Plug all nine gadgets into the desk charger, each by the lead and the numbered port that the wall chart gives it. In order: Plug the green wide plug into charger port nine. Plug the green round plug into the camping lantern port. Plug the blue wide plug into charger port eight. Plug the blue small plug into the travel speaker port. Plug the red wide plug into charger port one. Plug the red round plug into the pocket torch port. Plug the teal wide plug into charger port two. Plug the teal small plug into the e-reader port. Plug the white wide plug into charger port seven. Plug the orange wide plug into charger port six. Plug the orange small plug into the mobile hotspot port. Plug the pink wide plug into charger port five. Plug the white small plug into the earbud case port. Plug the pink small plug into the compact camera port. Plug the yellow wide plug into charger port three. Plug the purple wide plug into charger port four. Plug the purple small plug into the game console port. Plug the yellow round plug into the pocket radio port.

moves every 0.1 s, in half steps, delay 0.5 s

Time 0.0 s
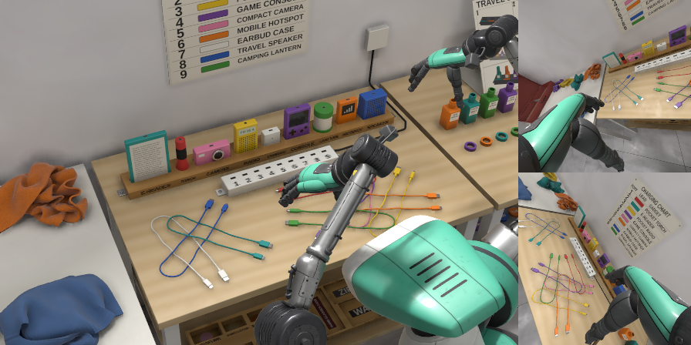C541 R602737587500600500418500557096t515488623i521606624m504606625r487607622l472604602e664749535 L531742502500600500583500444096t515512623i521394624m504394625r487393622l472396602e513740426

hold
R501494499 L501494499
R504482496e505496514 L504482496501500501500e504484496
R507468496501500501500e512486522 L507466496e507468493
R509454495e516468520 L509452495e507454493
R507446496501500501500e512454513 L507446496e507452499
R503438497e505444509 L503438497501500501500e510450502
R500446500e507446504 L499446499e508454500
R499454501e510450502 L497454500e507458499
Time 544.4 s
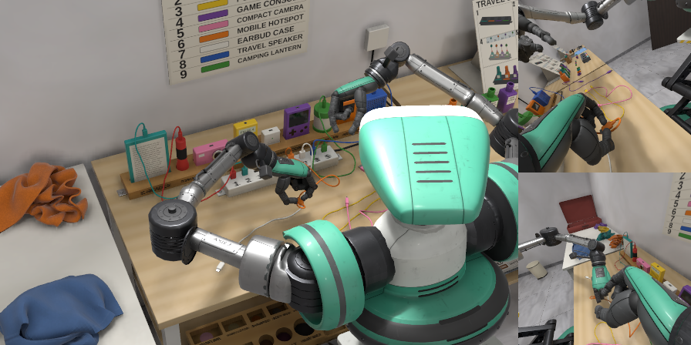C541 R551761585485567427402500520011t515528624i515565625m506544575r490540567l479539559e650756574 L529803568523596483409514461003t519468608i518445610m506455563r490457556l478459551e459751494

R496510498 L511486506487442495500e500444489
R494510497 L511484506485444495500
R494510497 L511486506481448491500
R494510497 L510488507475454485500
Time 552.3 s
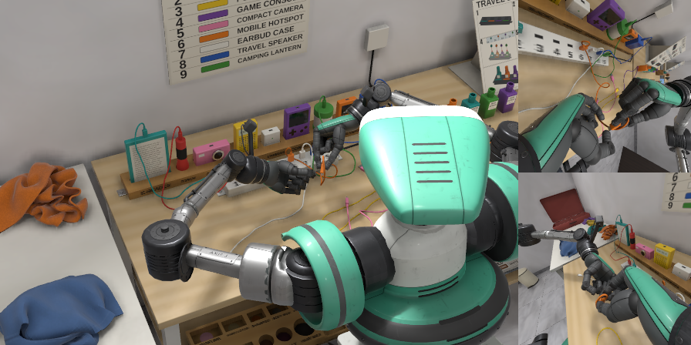C541 R540783579479564426405506532000t515537624i516555626m506545563r490543556l478541551e649763573 L537788575598500481487426434010t517471606i517435608m507457574r490460566l478461560e456759487

R548486614533534474500e503456503 L514488517534524513500
R547484615533534474500 L522484518536526513500
R547486615533534474500 L523488516536526513500
R544484615533532474500 L522484518536524513500
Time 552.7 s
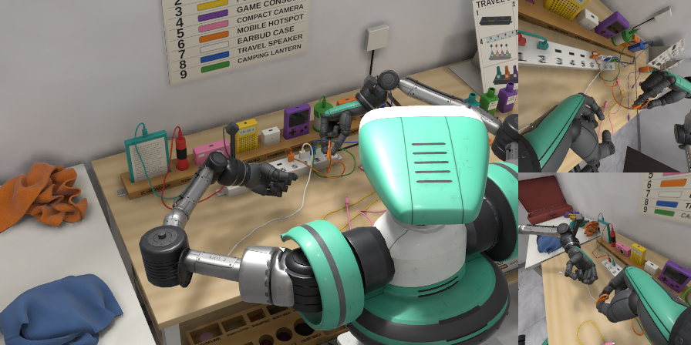C541 R546782594477575438412511546000t515537624i516555626m506545563r490543556l478541551e651758573 L526790575597503477486430430010t517471606i517435608m507457574r490460566l478461560e456760486

R544488612532532473500 L522484518538524514500e516490532
R541490612531532474500 L522484518538524514500e517488530
R536494609531530477500 L523486516536526513500e519490532
R520500601526524481500 L522486515536526513500
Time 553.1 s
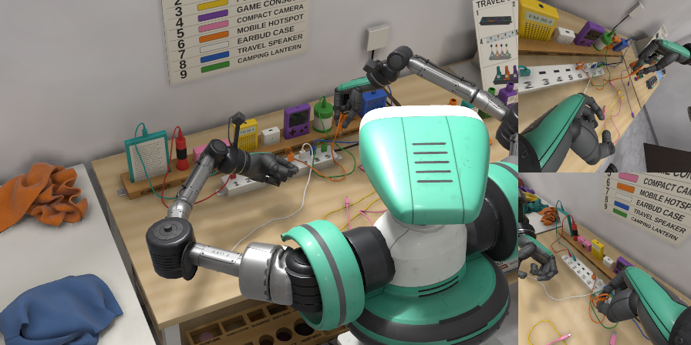C541 R556780618479590461427512568000t515537624i516555626m506545563r490543556l478541551e652750573 L527789578591518464478445419010t517471606i517435608m507457574r490460566l478461560e459760492

R507510592519518485500 L522486515536524513500
R493520575512510492500 L522484515536524513500
R485530557507506496500 L524486514536524513500
R486534538 L521486511534522513500
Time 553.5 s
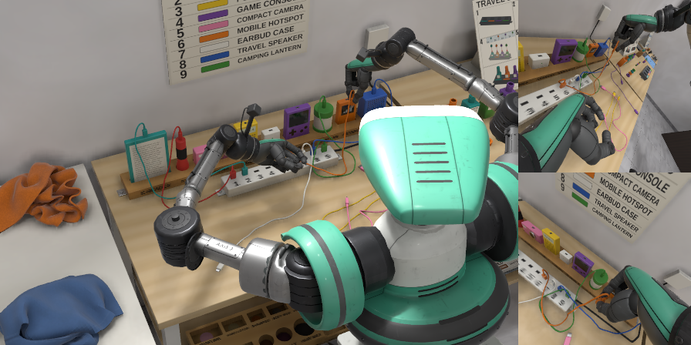C541 R565777642490598485446507584000t515537624i516555626m506545563r490543556l478541551e647745575 L532786582582537455467466412010t517471606i517435608m507457574r490460566l478461560e462759499

R489530524 L517488509528520510500
R494524511 L514490506520514506500
R494518503 L510494505513508505500
L504498502507504502500
